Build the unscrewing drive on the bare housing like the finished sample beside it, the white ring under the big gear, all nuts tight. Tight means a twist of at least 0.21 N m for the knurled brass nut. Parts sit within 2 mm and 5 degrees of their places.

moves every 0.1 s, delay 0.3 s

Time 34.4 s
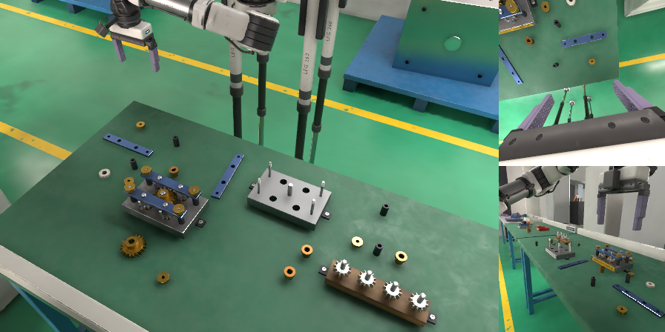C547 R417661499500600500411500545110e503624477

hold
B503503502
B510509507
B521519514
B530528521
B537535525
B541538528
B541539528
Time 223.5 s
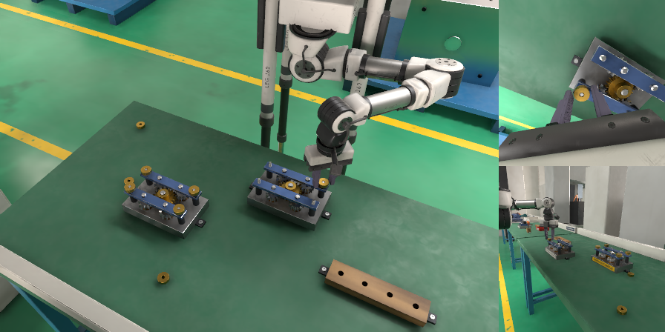C547 R545703420500600499405500468034e622653467

R500500500500443500500
R500500500500443501500
R500500500500443501500
R500500500500442501500
R500500500500442500500e497487502
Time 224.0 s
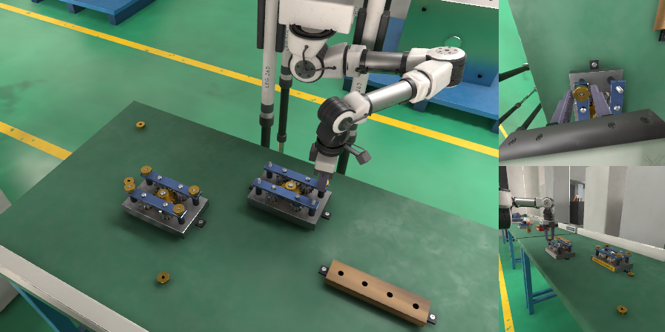C547 R545703420500600499476499403034e622645469

R500500500500443500500
R500500500500443500500
R500500500500443500500
R500499500500443500500e498491502
R500499500500443500500e500500500
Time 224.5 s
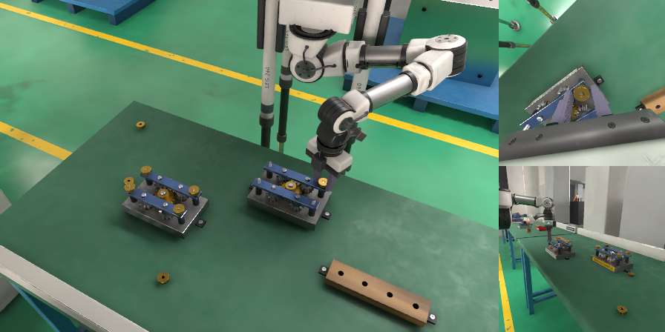C547 R545703420500600499562499421034e621638470

R500500500500442501500
R500500500500442501500e501503500
R500500500500443500500e501502500
R500500500500443500500
R500500500500443500500e499499500
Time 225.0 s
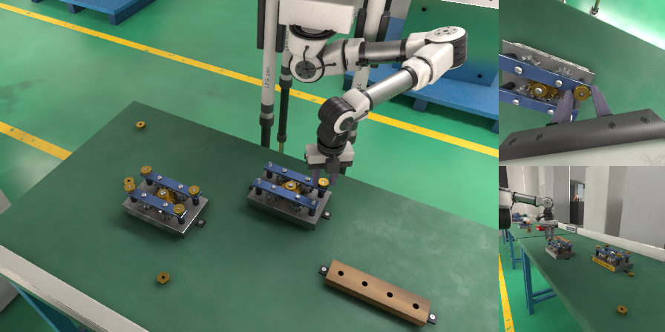C547 R545703420500600499600500510034e620633471

R500500501500442500500e500502499
R500501500500442500500
R500500499500443500500
R500500500500447500500
R500500500500465500500
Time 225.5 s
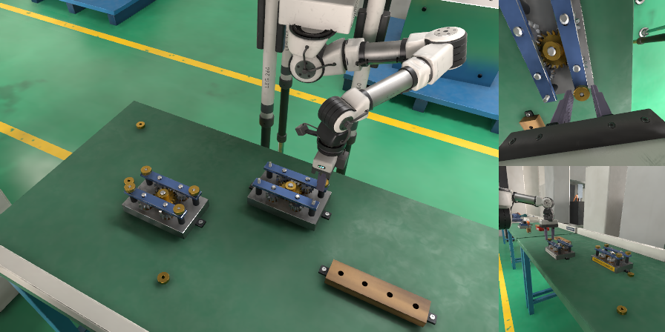C547 R545703420500600499536501593034e620634471

R500500500500485500500
hold
R500500500500500501466
hold
hold
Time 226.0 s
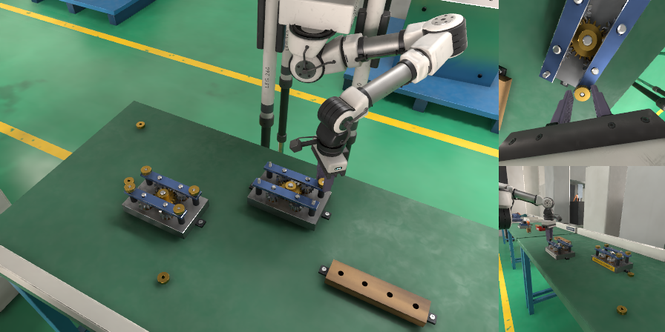C547 R545703420500600499476501597034e617626473

hold
hold
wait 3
R500500500500522499500e504510497
R500500500500544499500
R500500500500556500500
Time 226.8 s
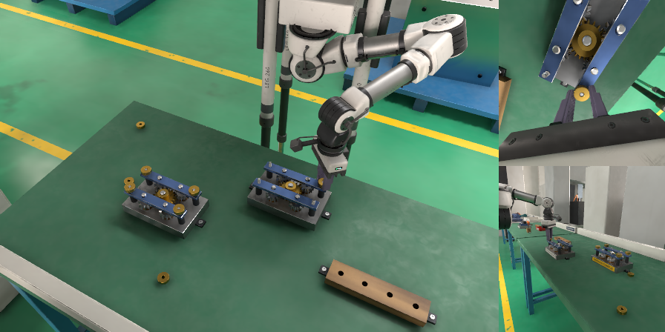C547 R545703420499600499476501597027e618626473

R500500499500557500500
R500500499500557500500
R500500500499557500500
R500500500499557500500e504520497
R500499500500557500500
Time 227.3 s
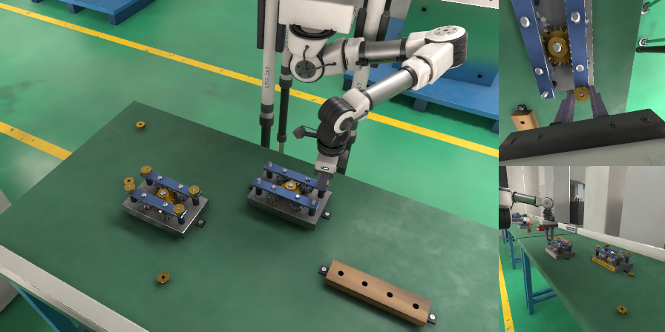C547 R545703420500600500542500591027e620634471

R500499500500556500500
R500499499500556500500
R500499499500557500500
R500499500499557500500
R500499500499557500500
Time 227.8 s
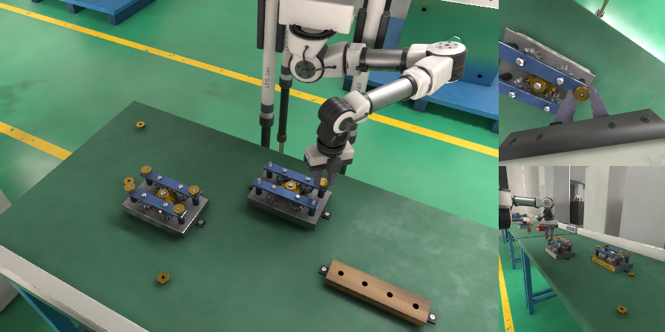C547 R545703420500600500599500514027e622643470

R500499500500557500500e501518496
R500499499500557499500
R500499499500557499500
R500499499499557500500
R500499499499557500500
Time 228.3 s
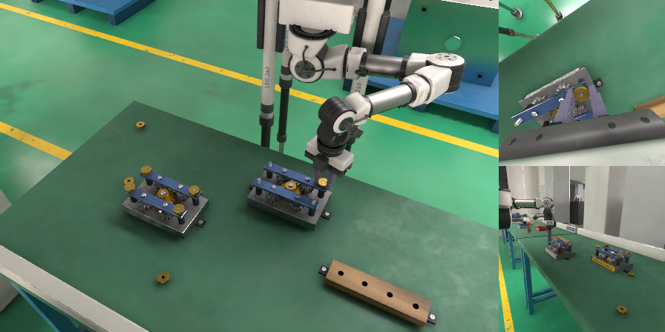C547 R545703420500600499573500432027e623651468

R500499500499556500500
R500499500499556500500
R500499499499557500500e499492501
R500499499499557500500
R500499499499557500500
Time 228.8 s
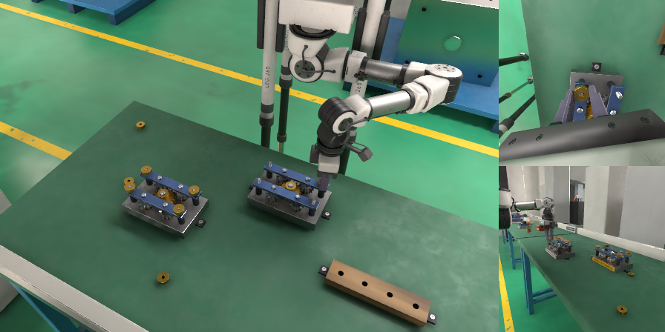C547 R545703420500600500473500404027e623657467

R500499499499557500500
R499499500500557500500e500497500
R499499501500554500500e500488502
R500499501500537500500
hold
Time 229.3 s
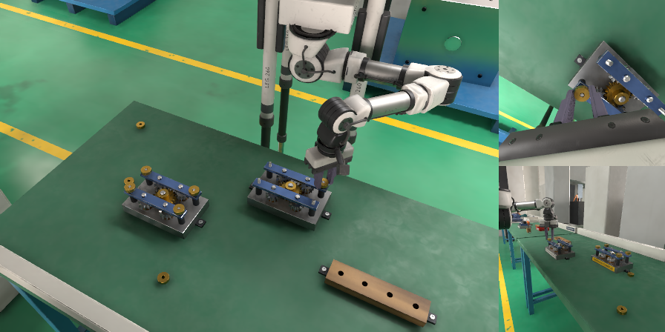C547 R545703420500600499405500469027e623658466

R500499500500504500500
hold
hold
R500499500500510500500
R500499500500518500500
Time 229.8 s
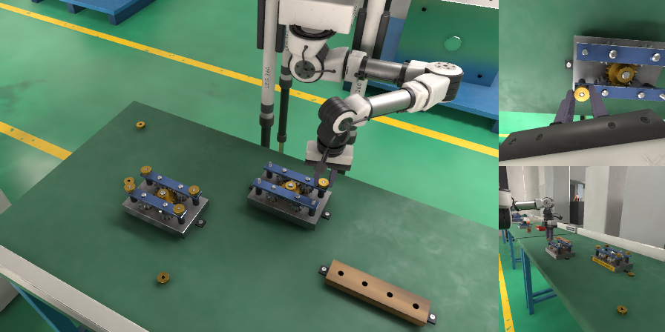C547 R545703420500600499402500519027e623655467

R500500500500515500500
hold
hold
R500500500500502500511
hold
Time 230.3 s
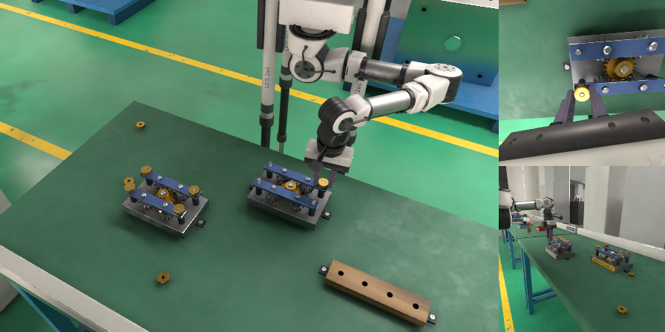C547 R545703420500600499406500534027e623656467

hold
hold
R500498500500500500500
R499490500500497500500
R496482498500493500507
R486480491500489500500
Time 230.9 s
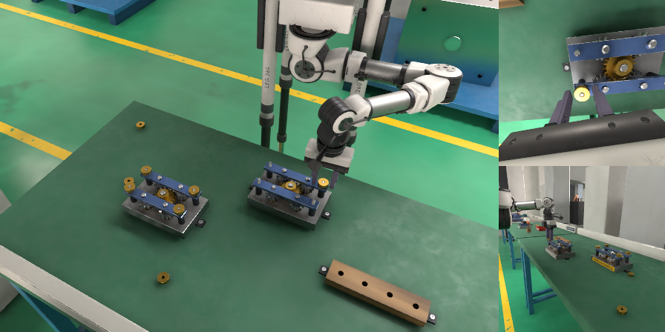C547 R545703420500600499407500536037e623657467

R474484484500486500500
R465491479500484500500
R461498478500483500500
R458502475500482500500
R455505473500481500500
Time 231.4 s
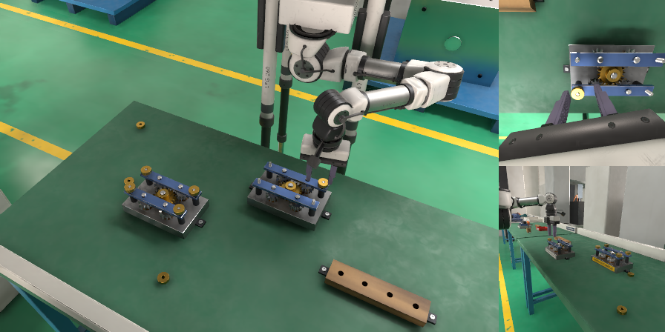C547 R540696417500600499403500523044e619651460

R454507472500481500500
R453509473499481500500
R454510473499480500500
R454511472499480500500
R454511472499480501500
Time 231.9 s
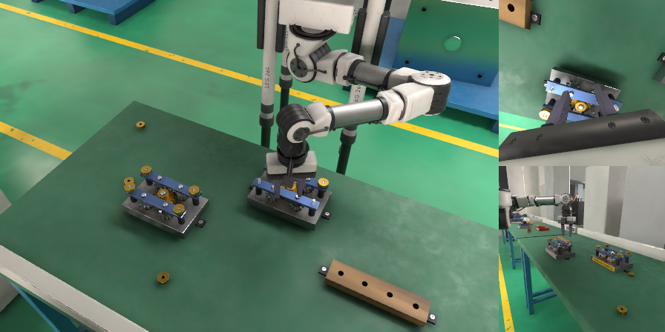C547 R520696406500600500400500494044e601645440

R453511472499480501500
R453511473500480501500
R453511472500480500500
R454511472499480500500
R454511472499480500500
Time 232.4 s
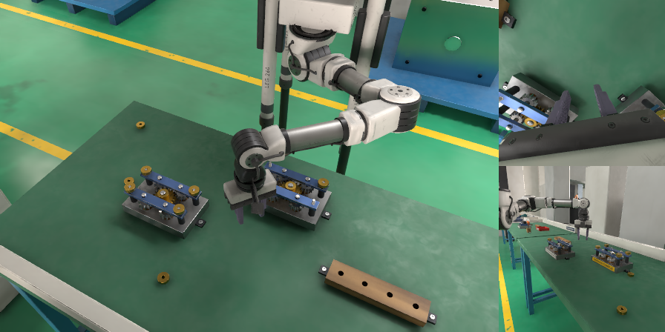C547 R494702391500600500410500457044e579645425

R454511473499481501500
R454511472499481501500
R454511472499480500500
R454511472500480500500
R458511474499482500500
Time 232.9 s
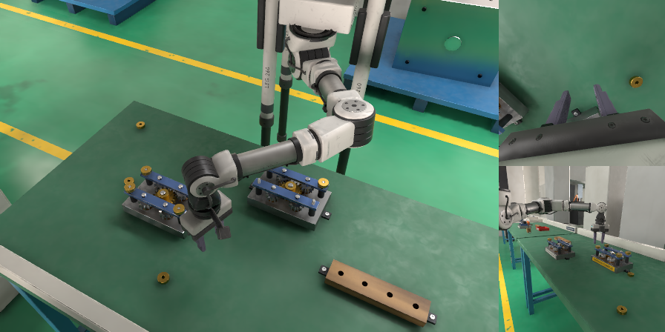C547 R473707379501600500428500431044e552648417

R464512477499484501500
R475512484499489501500
R486511490499494500500
R495507495499498500500
hold
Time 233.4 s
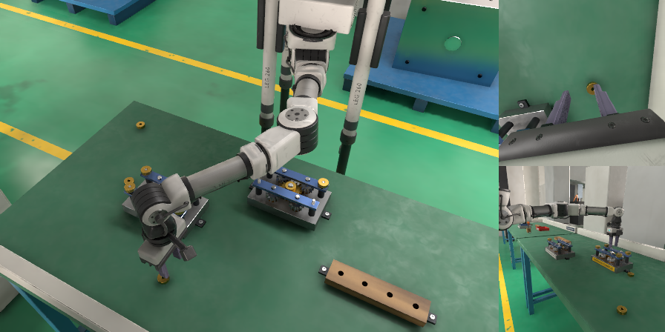C547 R448713365500600500456500410044e522654418

hold
R500500500500500500500
R500500500
hold
R500505500
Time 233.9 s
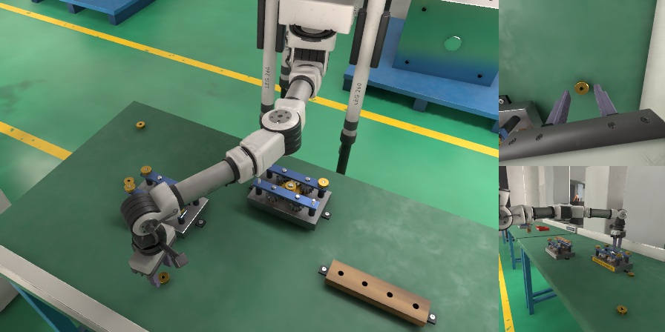C547 R444716362500600499462499408044e516656419

R500513500
R500517501
R500514500
R500507500
hold
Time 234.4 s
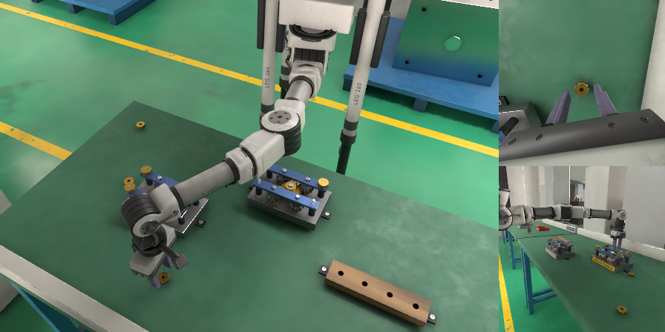C547 R444718362500600499462499408044e515657419

hold
R500500500
R500500500500500500475
hold
hold
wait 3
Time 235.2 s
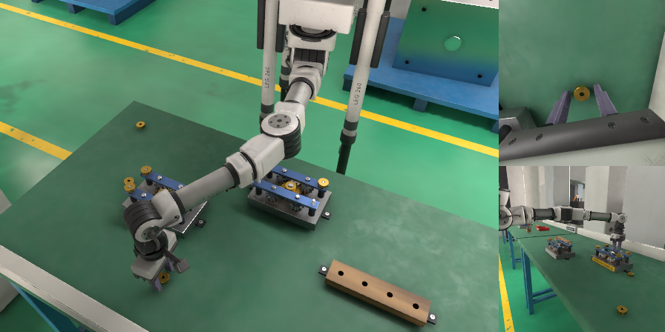C547 R444721362500600499462499408044e515659419

hold
hold
hold
R500500500500500500490
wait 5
R501490500500496500500
R504480502500492500500
R516474508500487500500
R530476515500484500500
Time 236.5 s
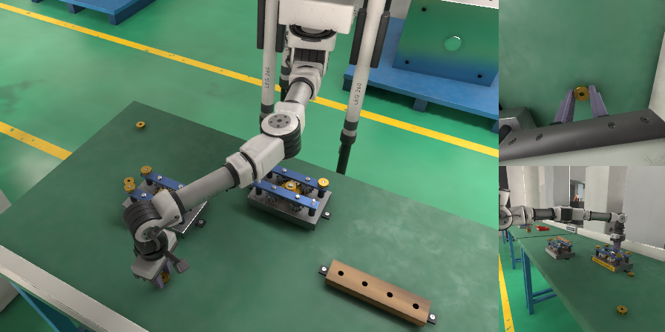C547 R444721363500600499462500408027e515659419

R542481519500481500500
R546486521501480501500
R548489523501480500500
R548489523501480500500
R548489523501480500500
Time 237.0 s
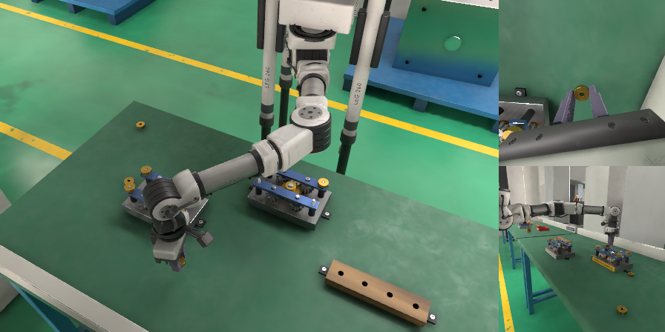C547 R455711367500600498484498401027e532651416

R548489523501480500500
R548489523501480500500
R548489523501480500500
R548489523501480500500
R548489523501479500500
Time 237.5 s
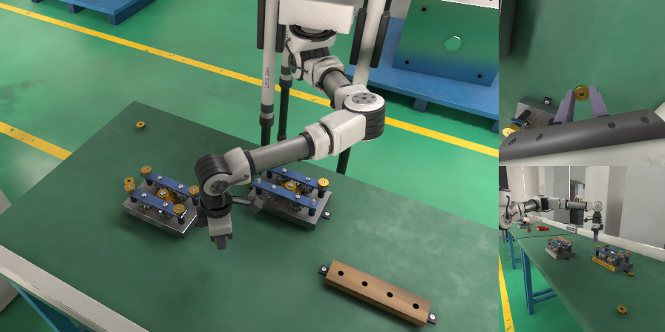C547 R481705379500600499522499402027e560644419

R547488523501479500500
R548489523501480500500
R548489523500480500500
R548489522500480500500
R547489522501480500500e537493536
